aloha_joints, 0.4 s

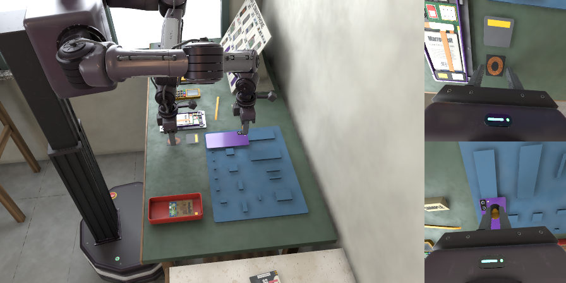R joints 96 24 -125 81 -59 10 -23, 535 -161 71, 0 0 -100, -15 -99 0, 16. L joints 81 -9 -116 97 -66 -12 7, 276 -85 24, 0 0 -100, -15 -99 0, 50. Torso joints 837. Base. Camera 209 -1009 947, 16 67 -72, 97 -26 -2
[1.418, -0.151, -2.030, 1.699, -1.159, -0.211, 0.117, 0.45, 1.684, 0.427, -2.182, 1.419, -1.024, 0.178, -0.407, 0.15, 0.837, 0.000, 0.000, 0.000]

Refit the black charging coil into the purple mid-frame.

[1.398, -0.159, -2.054, 1.667, -1.135, -0.220, 0.095, 0.45, 1.685, 0.428, -2.182, 1.420, -1.025, 0.179, -0.408, 0.00, 0.836, 0.000, 0.000, 0.000]
